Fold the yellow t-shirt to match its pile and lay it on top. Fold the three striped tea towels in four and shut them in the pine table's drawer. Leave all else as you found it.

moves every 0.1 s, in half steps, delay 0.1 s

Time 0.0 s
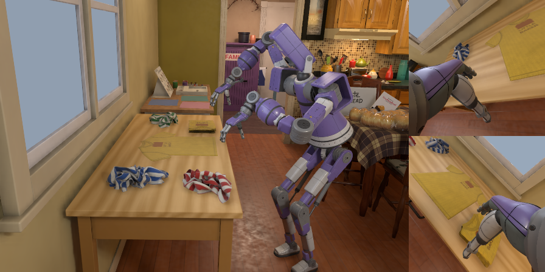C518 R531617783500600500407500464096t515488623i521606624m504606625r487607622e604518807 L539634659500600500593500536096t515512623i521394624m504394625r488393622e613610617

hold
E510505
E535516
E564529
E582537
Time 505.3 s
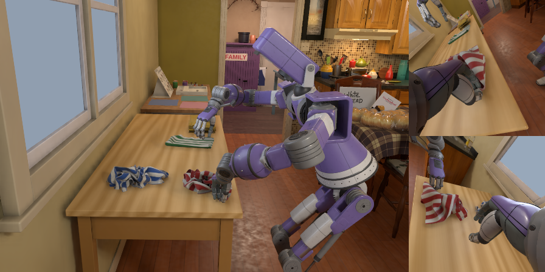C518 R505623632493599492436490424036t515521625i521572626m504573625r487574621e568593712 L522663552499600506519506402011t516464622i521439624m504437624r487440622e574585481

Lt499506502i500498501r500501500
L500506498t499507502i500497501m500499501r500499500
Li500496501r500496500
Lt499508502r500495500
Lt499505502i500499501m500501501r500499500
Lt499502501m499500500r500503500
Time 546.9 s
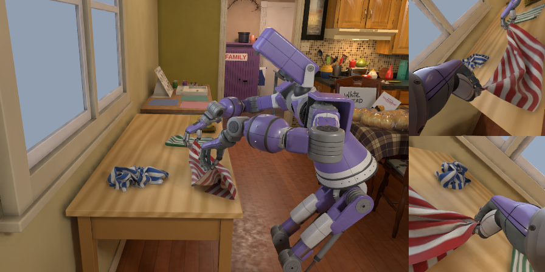C518 R486648657492600498403491477001t516542622i521557625m504560624r487555622e572603711 L509627545492599506577510438000t515455622i521443625m504448623r487449621e586578476

R446550498 L488526508500512498500
R448546500 L488524510498510498500
R458538500 L490518508498508500500
R468526500 L494512506500508500500
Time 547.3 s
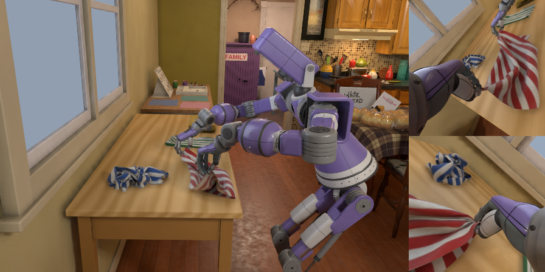C518 R476657656492600498403492477001t516542622i521557625m504560624r487555622e566608705 L507632547493600506573509432000t515455622i521443625m504448623r487449621e582580477

R484514500 L498506502500504500500
R494504500
hold
hold
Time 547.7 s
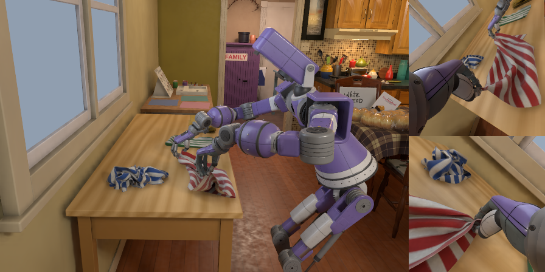C518 R474659656492600498403491477001t516542622i521557625m504560624r487555622e564609703 L507633547493600506571509430000t515455622i521443625m504448623r487449621e582580478

R500500500
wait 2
Rt500504498i499496498m499500500r500503500
Rt499493501i500504500m500504501r500509500
Rt499485502i500509501m500507501r500512500
Rt499484502i500510501m500507501r500510500
hold
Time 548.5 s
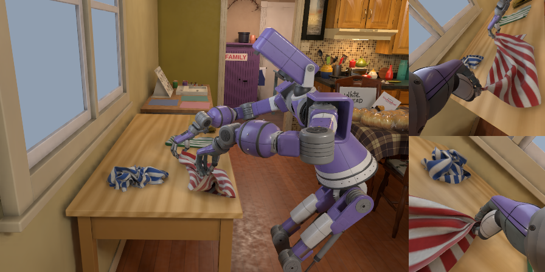C518 R474659656491600498403491478010t515537623i521561625m504563625r487563622e564609703 L507633547493600506571509431000t515455622i521443625m504448623r487449621e582580478

Rt500496501i500502500
hold
Rt500498500i500502500m500502500r500502500
Rt500492500i500508500m500507500r500508500
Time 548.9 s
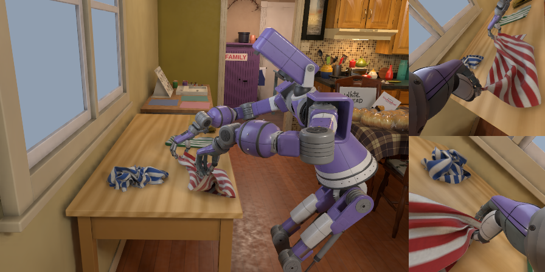C518 R474659656491600498403491478027t515526625i521568625m504568625r487568622e564609703 L507633547493600506571509431000t515455622i521443625m504448623r487449621e582580478

Rt500490500i500510500m500510500r500510500
hold
Rm500504500
hold
